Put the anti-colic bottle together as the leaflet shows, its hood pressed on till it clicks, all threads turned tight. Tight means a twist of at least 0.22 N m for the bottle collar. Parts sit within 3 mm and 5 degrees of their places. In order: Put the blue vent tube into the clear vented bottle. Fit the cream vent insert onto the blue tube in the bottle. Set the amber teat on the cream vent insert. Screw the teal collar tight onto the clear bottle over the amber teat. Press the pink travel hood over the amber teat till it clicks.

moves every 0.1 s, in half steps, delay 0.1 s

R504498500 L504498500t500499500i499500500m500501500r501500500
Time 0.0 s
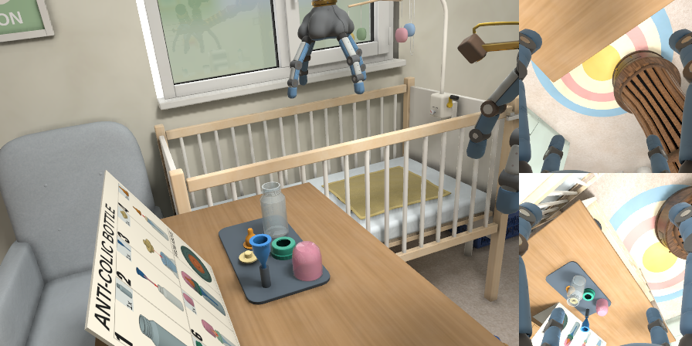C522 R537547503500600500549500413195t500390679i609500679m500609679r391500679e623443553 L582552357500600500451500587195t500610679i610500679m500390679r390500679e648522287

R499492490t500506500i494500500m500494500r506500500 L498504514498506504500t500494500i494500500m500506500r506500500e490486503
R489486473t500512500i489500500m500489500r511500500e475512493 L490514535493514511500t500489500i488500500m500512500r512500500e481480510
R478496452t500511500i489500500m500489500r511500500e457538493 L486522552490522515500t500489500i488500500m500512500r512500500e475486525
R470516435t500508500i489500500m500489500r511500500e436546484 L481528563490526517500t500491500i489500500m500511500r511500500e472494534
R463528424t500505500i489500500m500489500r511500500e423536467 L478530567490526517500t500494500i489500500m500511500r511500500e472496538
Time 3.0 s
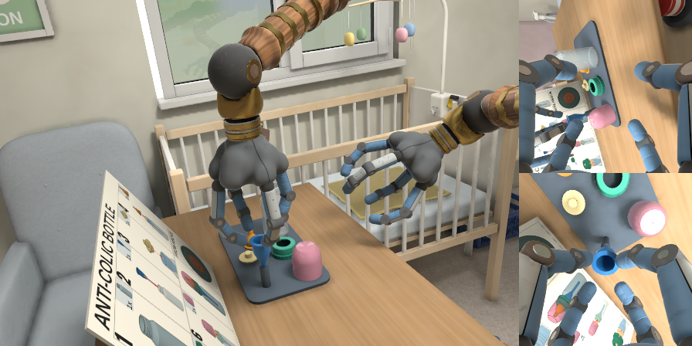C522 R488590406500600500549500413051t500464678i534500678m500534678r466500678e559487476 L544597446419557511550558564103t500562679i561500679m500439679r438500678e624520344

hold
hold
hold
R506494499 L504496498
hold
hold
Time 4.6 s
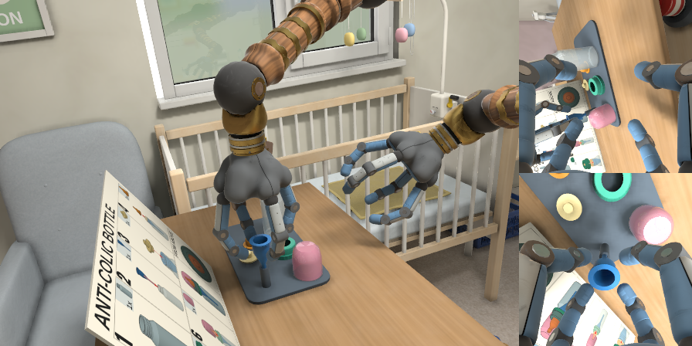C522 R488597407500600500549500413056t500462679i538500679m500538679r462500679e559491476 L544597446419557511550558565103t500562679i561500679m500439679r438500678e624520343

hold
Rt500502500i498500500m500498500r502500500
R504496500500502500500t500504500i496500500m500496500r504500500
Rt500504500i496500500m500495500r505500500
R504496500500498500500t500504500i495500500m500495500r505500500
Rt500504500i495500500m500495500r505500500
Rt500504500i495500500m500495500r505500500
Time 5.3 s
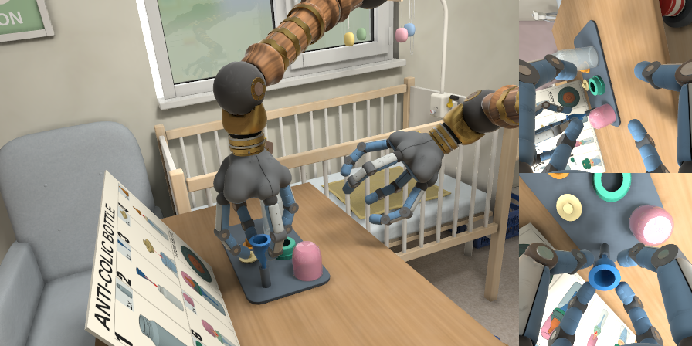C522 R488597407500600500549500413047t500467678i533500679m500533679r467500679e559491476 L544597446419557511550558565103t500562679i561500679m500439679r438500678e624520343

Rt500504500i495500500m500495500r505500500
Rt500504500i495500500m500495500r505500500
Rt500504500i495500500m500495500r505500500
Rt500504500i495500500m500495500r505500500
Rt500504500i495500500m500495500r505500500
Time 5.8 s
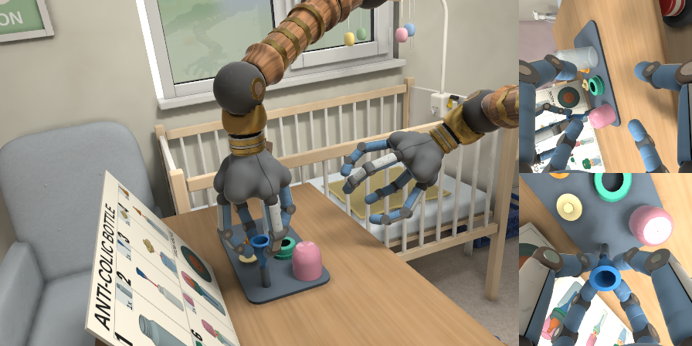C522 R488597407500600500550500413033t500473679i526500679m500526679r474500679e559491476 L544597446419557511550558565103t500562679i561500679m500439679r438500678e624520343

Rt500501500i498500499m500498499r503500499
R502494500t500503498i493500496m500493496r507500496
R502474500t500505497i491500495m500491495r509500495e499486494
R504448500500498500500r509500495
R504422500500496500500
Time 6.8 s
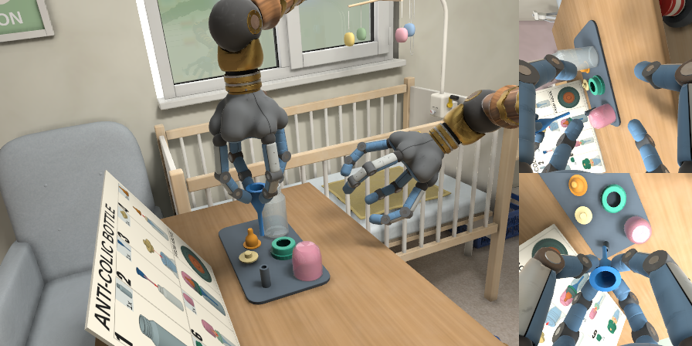C522 R490573416500600500554500416029t500475678i524500679m500523679r476500678e561476486 L544597446419557511550558565103t500562679i561500679m500439679r438500678e624520343

R517466593500494498500e524482566
R517466591500496498500e528480563
R517468587500496500500
R514470581500494500500
R512478569
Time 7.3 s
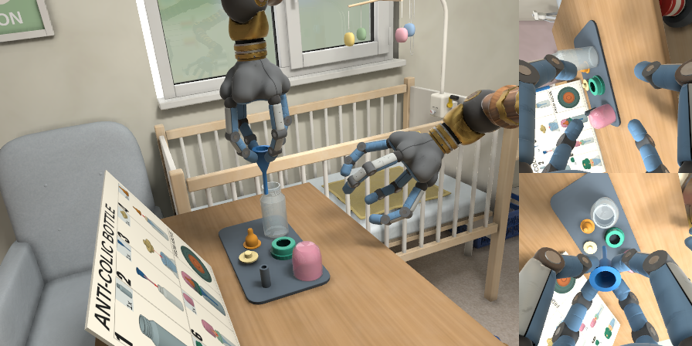C522 R493564442499600499558500419029t500475678i524500679m500523679r476500678e570468508 L544597446419557511550558565103t500562679i561500679m500439679r438500678e624520343

R511486557502498498500e518494528
R509498539502498498500
R507508523500498500500
R505510509
hold
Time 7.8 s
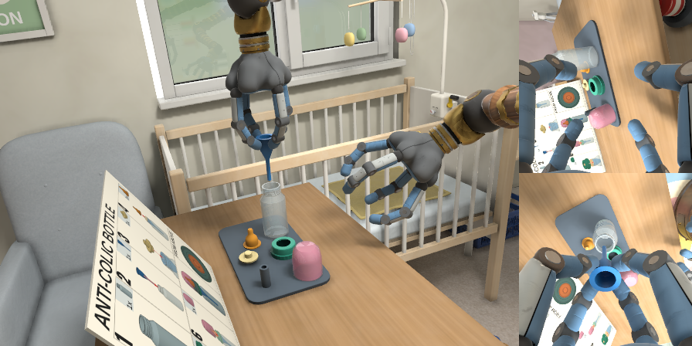C522 R495563454500600499560499420029t500475678i524500679m500523679r476500678e575467517 L544597446419557511550558565103t500562679i561500679m500439679r438500678e624520343

hold
R504496500
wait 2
R504516500
R504538500502500500500
R502552500e488532487
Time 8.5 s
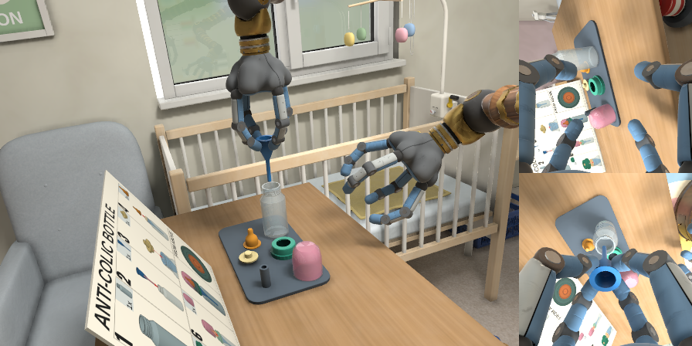C522 R495565454500600500560500420029t500475678i524500679m500523679r476500678e575468518 L544597446419557511550558565103t500562679i561500679m500439679r438500678e624520343

R502558500e488534487
R502554500
R504548500
R504538500
R504532500
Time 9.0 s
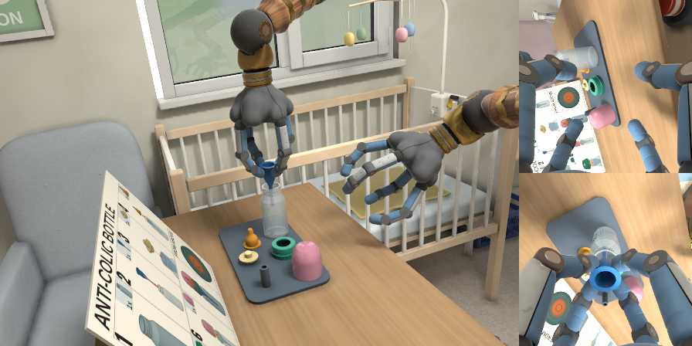C522 R495580454501600500560500420029t500475678i524500679m500523679r476500678e573477516 L544597446419557511550558565103t500562679i561500679m500439679r438500678e624520343

R504524498
R504516498t500505498i491499496r508500497e495510491
R504506500e497506494
Re498510496
hold
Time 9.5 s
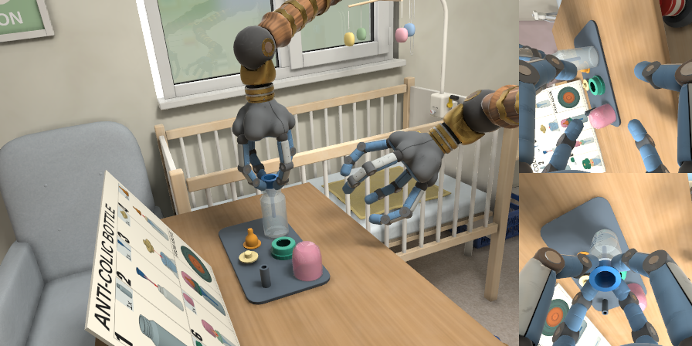C522 R495587454500600500560500420029t500475678i524499679m500523678r476500679e573480515 L544597446419557511550558565103t500562679i561500679m500439679r438500678e624520343

hold
R502498500500498500500t500504498i493500497m500494497r506500497
Rt500501499i498500499m500498499r502500499
Rt500499500i501500500m500501500r499500500
R504500500t500499500i501500500m500501500r499500500
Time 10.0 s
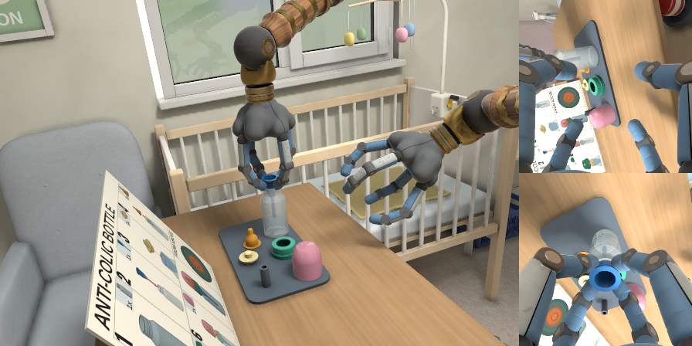C522 R495587454500600500561500421030t500474678i524499679m500523678r476500679e573481515 L544597446419557511550558565103t500562679i561500679m500439679r438500678e624519343

R504504500500502500500t500498500i502500500m500502500r498500500
R504504498t500498500i502500500m500503500r498500500
Rt500495500i507500500m500509501r492500500
R502494500t500490500i513500500m500516501r485500500
R502472498500498502500t500492501i513501500r485501500
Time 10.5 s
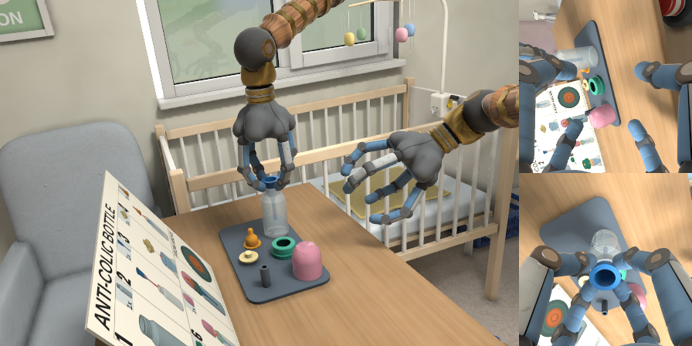C522 R495588454500600500560500420037t500470679i528499679m500527678r473500679e573481515 L544597446419557511550558565103t500562679i561500679m500439679r438500678e624519343

R499454490500496502500t500496500i507501500m500506500r493500500e495480491
R484464468500494500500t500499500i501500500r499500500e479488462
R466488440500492500500i499500500r502500500e464514434
R457514427500492500500e458536419
R457536425502492500500e461548408
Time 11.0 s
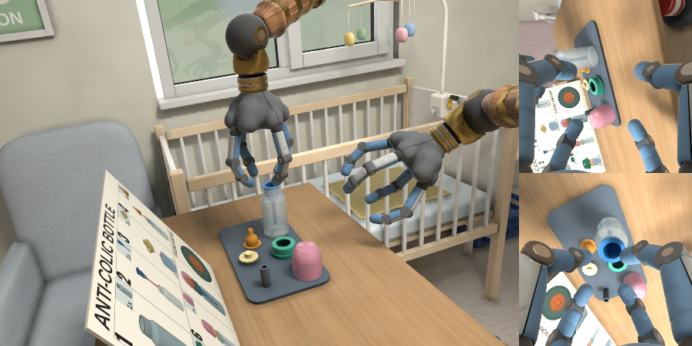C522 R491581447500600500564500423056t500463679i538500679m500538679r461500679e569478509 L544597446419557511550558565103t500562679i561500679m500439679r438500678e624520343

R459548430500492502500e465552410
R466554440500494502500e473554415
R481564462500494502500e484556433
R494574483500494502500e492558453
R500568496500494504500
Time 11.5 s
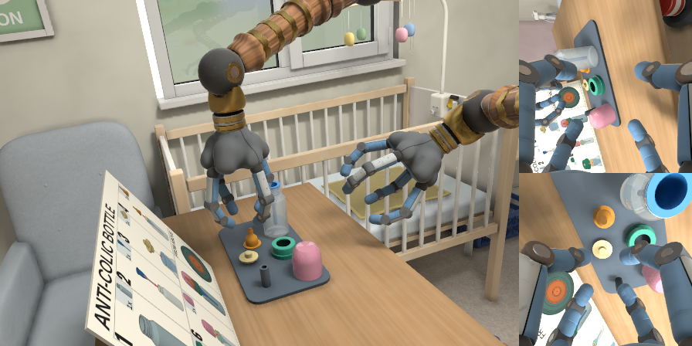C522 R480595430501600500569499428056t500462679i538500679m500538679r462500679e561491487 L544597446419557511550558565103t500562679i561500679m500439679r438500678e624520343

R502556498
R504542501500498502500
R504530501500496502500
R504512498
R504502498500500500500
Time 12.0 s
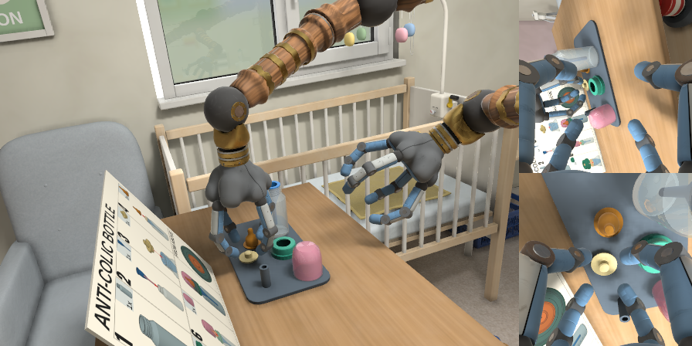C522 R480611430500600500572500431056t500462679i538500679m500538679r462500679e562501483 L544597446419557511550558565103t500562679i561500679m500439679r438500678e624520343

hold
hold
R502512500t500503500i497500500m500498500r502500500
R502526500498500502500t500505500i495500500m500495500r504500500
R502526498t500505500i495500500r504500500e500520480
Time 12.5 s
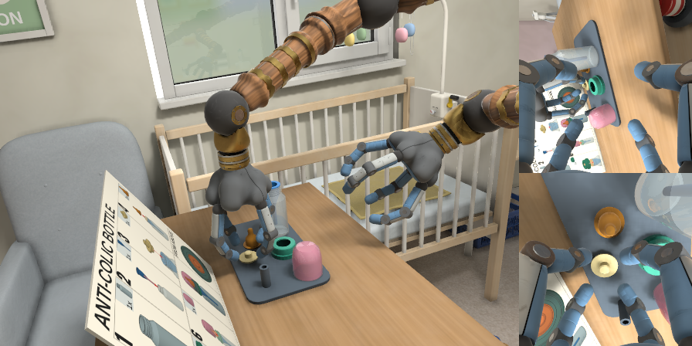C522 R480612429500600500572500431055t500463679i538500679m500538679r462500679e562503482 L544597446419557511550558565103t500562679i561500679m500439679r438500678e624520343

R502516498t500505500i495500500m500495500r504500500
R504506498t500505500i495500500m500495500r504500500
Rt500505500i495500500m500495500r504500500
Rt500505500i495500500m500495500r505500500
Rt500505500i495500500m500495500r505500500
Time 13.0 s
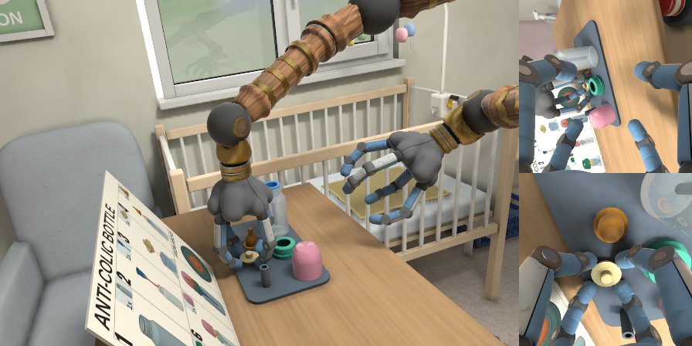C522 R479617429500600500572500431039t500472679i530500679m500531679r468500679e562505481 L544597446419557511550558565103t500562679i561500679m500439679r438500678e624520343

Rt500499500i499500500m500500499r505500500
Rt500502498i497500498m500496498r502500499
R504494500t500506497i493500496m500492496r506500497
R504474500500496500500m500492497r505500497
R504450502500494500500
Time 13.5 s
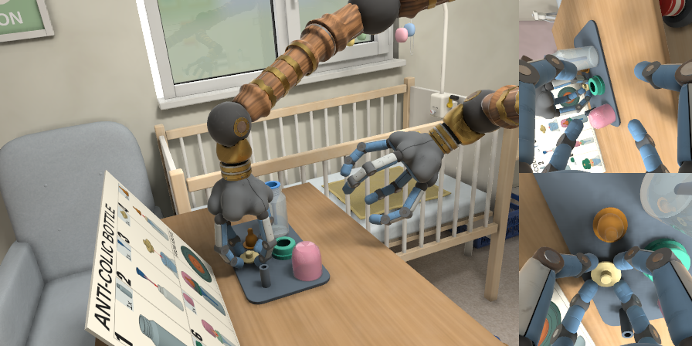C522 R480616429500600500572500431036t500473679i528500679m500529679r472500679e562505481 L544597446419557511550558565103t500562679i561500679m500439679r438500678e624520343

R505428505500490500500i494500498
R507412507500488500500e498454520
R514406514500486500500e499442526
R519408524500486500500
R527418541500486498500
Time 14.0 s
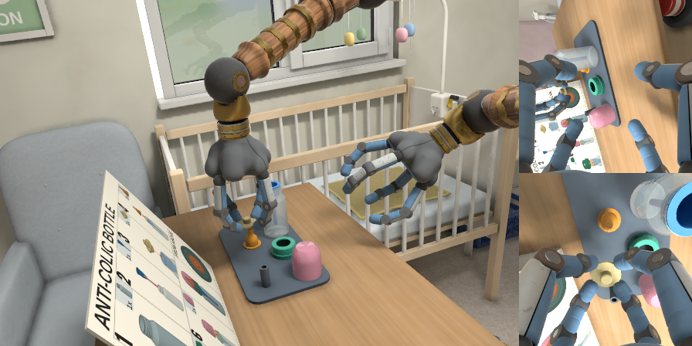C522 R481595432499600500580501440036t500474679i528500679m500529679r472500679e562492490 L544597446419557511550558565103t500562679i561500679m500439679r438500678e624520343

R535432554500486498500
R540452562500488498500e526468561 Le500502502
R542470563500488498500e527478559
R539484556500490498500e524492549
R532492546500492498500e521494538
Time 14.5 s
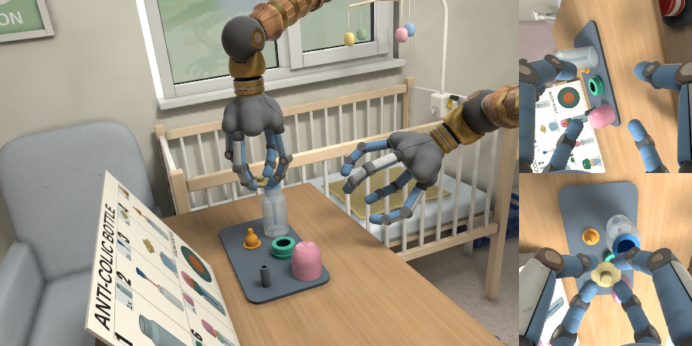C522 R491581448499600500587501450036t500474679i528500679m500529679r472500679e569479509 L544597446419557511550558565103t500562679i561500679m500439679r438500678e624520343

R524504531500494498500e513504523
R516510518500496500500
R507508509502498500500
hold
hold
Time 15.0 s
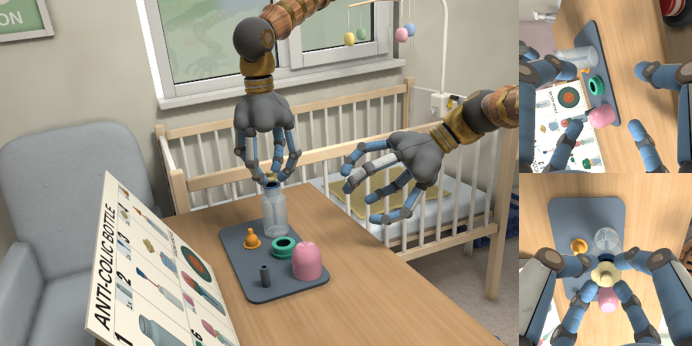C522 R495583454500600500589500454036t500474679i528500679m500529679r472500679e573479516 L544597446419557511550558565103t500562679i561500679m500439679r438500678e624520343

hold
R506510501 L504498500
R506522501i494499497m502493497
R504522501
R504514500
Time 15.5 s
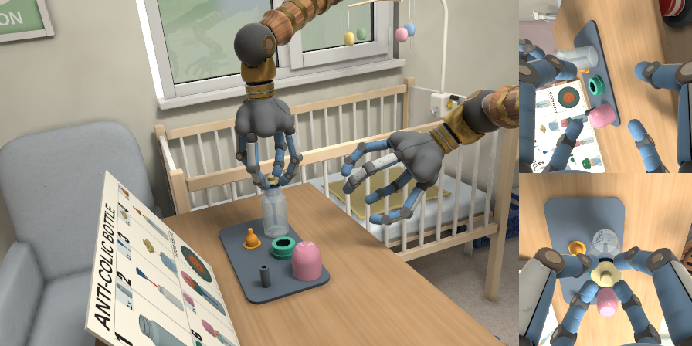C522 R495586455500600500589500454036t500474679i528500679m500529679r472500678e573480516 L544597446419557511550558565103t500562679i561500679m500439679r438500678e624520343

R504506498
hold
R504498500
Rm500493498
Rt500504498i495500498m500495498r504500498
R502498500500498500500t500501499i498500499m500498499r501500499
Rt500499500i501500500m500501500r499500500
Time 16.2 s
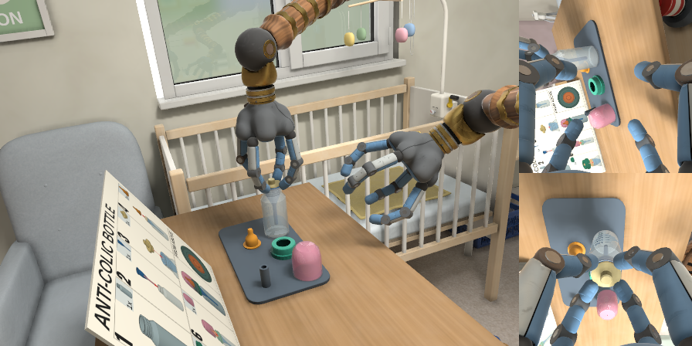C522 R495588455500600500589500454036t500473679i528500679m501529679r472500678e573482516 L544597446419557511550558565103t500562679i561500679m500439679r438500678e624520343

Rt500499500i501500500m500501500r499500500
Rt500498500i502500500m500502500r498500500
Rt500497500i503500500m500502500r497500500
Rt500493500i506500500m500506500r494500500
R504494500t500493500i506500500r494500501
R504488500
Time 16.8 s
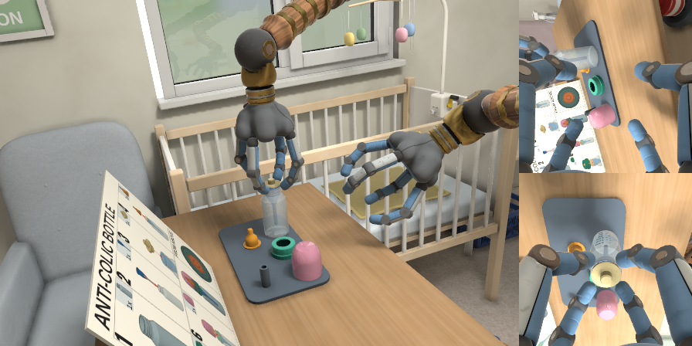C522 R495588455500600500589500454048t500467679i533500679m501534679r467500678e573482516 L544597446419557511550558565103t500562679i561500679m500439679r438500678e624520343

R502468498500502500500
R495452493t500499500r499500500e492480487
R469460476500498500500e477488459
R445482458500494500500
R442518455500484500500
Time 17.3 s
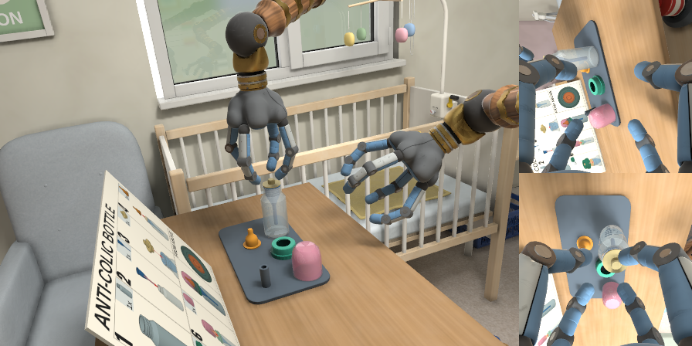C522 R490580451500600500589500455054t500463679i536500679m501537679r463500679e571478513 L544597446419557511550558565103t500562679i561500679m500439679r438500678e624520343

R453548463500472502500
R475568481500468502500e480558450
R493576493500472502500e490554465
R502572500500484502500e495550474
R504560500500494502500e495546476
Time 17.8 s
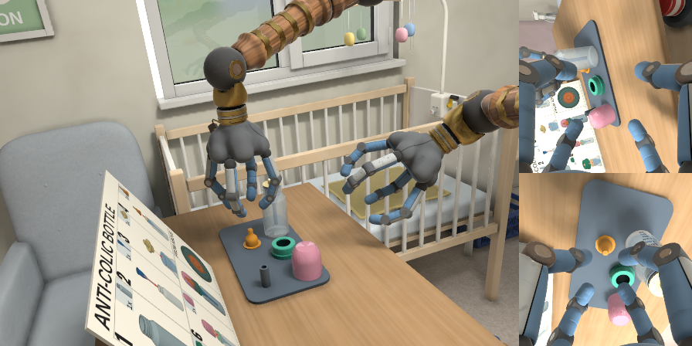C522 R481596444501600500597499477054t500463679i536500679m501537679r463500679e565490498 L544597446419557511550558565103t500562679i561500679m500439679r438500678e624520343

R504546500e500536484
R504532500e498528484
R504514500
R504502500
hold
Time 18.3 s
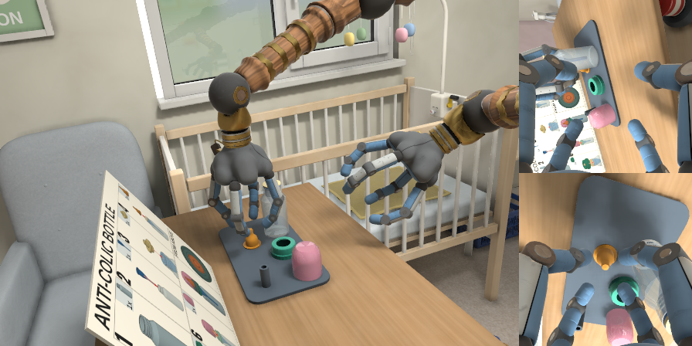C522 R481606444500600500598499478054t500463679i536500679m501537679r463500679e565497496 L544597446419557511550558565103t500562679i561500679m500439679r438500678e624520343

hold
R502512500500498502500t500503500i497500500m499496500r503500500
R502524500500494502500t500505500i495500500m499494500r505500500
R502524500t500505500i495500500m500494500r505500500
R502516500t500505500i495500500m500494500r505500500
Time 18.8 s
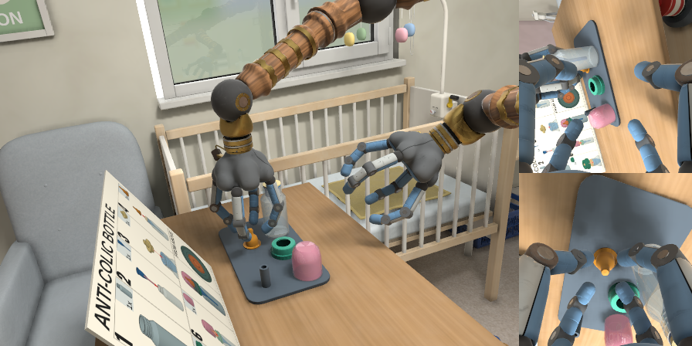C522 R481610445500600500598500481046t500467679i533500679m500533679r467500679e565500496 L544597446419557511550558565103t500562679i561500679m500439679r438500678e624520343

Rt500505500i495500500m500494500r505500500
Rt500505500i495500500m500494500r505500500
Rt500505500i495500500m500494500r506500500
Rt500505500i495500500m500494500r506500500
Rt500505500i494500500m500494500r506500500
